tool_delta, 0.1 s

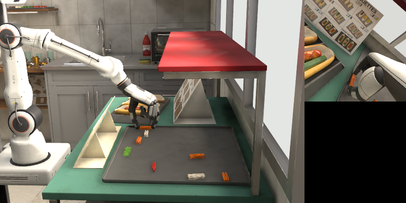R -42 514 1471, 1 100 0, 100 -1 0, 27, tips 22 32 177, 22 100 178, 9 61 97, -14 57 87, -30 57 78. Base. Camera 540, -1 27 96, 100 2 0

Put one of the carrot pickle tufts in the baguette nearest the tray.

R502500495500500500485t501508499i501492499m500500496r500501496l500501497 B500500500
